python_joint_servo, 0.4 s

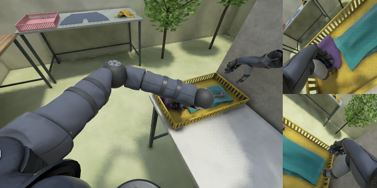R joints 96 38 -99 61 111 -47 -22, 724 -222 152, 8 6 -99, 78 62 11, 57, tips 15 11 124, 21 82 125, 4 83 125, -13 83 122, -27 84 109. L joints 82 5 -98 89 49 -99 118, 541 -21 24, 0 0 -100, -83 -55 -1, 9, tips 15 -35 123, 21 -58 124, 4 -60 124, -13 -60 122, -28 -61 109. Torso joints 619. Base. Camera 123 28 529, 63 25 -74, 36 -93 0
right.servo_j([1.674, 0.656, -1.724, 1.058, 1.942, -0.817, -0.382])
right.gripper.move(0.057)
right.move_thumb(0.015, 0.011, 0.124)
right.move_index(0.021, 0.082, 0.125)
right.move_middle(0.004, 0.083, 0.125)
right.move_ring(-0.013, 0.083, 0.122)
right.move_little(-0.027, 0.084, 0.109)
left.servo_j([1.432, 0.094, -1.715, 1.550, 0.864, -1.729, 2.063])
left.gripper.move(0.009)
left.move_thumb(0.015, -0.035, 0.123)
left.move_index(0.021, -0.058, 0.124)
left.move_middle(0.004, -0.060, 0.124)
left.move_ring(-0.013, -0.060, 0.122)
left.move_little(-0.028, -0.061, 0.109)
torso.move(0.619)
base.move(0.000, 0.000, 0.000)

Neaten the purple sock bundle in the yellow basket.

right.servo_j([1.673, 0.654, -1.724, 1.054, 1.943, -0.818, -0.384])
right.move_middle(0.004, 0.084, 0.125)
right.move_little(-0.028, 0.084, 0.109)
left.servo_j([1.435, 0.140, -1.713, 1.538, 0.855, -1.693, 2.017])
left.gripper.move(0.017)
left.move_thumb(0.015, -0.032, 0.125)
left.move_index(0.022, -0.064, 0.126)
left.move_middle(0.004, -0.063, 0.125)
left.move_ring(-0.012, -0.063, 0.122)
left.move_little(-0.028, -0.065, 0.110)
